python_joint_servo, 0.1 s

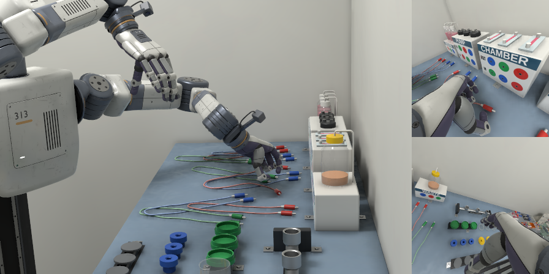R joints 124 8 -79 95 -92 101 -93, 445 77 345, 0 0 -100, 100 0 0, 96, tips 15 -12 123, 21 106 124, 4 106 125, -13 107 122, -28 104 102. L joints 47 79 -55 121 38 -100 142, 479 479 43, 42 5 -91, 11 -99 0, 29, tips 16 -17 107, 16 -77 108, 6 -44 75, -10 -40 66, -21 -39 60. Torso joints 625. Base. Camera 1456 -972 614, -62 74 -25, 78 63 -5
right.servo_j([2.171, 0.135, -1.378, 1.664, -1.599, 1.760, -1.620])
right.gripper.move(0.096)
right.move_thumb(0.015, -0.012, 0.123)
right.move_index(0.021, 0.106, 0.124)
right.move_middle(0.004, 0.106, 0.125)
right.move_ring(-0.013, 0.107, 0.122)
right.move_little(-0.028, 0.104, 0.102)
left.servo_j([0.822, 1.374, -0.955, 2.116, 0.656, -1.752, 2.475])
left.gripper.move(0.029)
left.move_thumb(0.016, -0.017, 0.107)
left.move_index(0.016, -0.077, 0.108)
left.move_middle(0.006, -0.044, 0.075)
left.move_ring(-0.010, -0.040, 0.066)
left.move_little(-0.021, -0.039, 0.060)
torso.move(0.625)
base.move(0.000, 0.000, 0.000)

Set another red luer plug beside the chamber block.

right.servo_j([2.172, 0.135, -1.377, 1.666, -1.598, 1.762, -1.618])
left.servo_j([0.802, 1.423, -0.952, 2.126, 0.672, -1.722, 2.491])
left.gripper.move(0.024)
left.move_thumb(0.017, -0.023, 0.107)
left.move_index(0.017, -0.071, 0.108)
left.move_ring(-0.010, -0.040, 0.065)
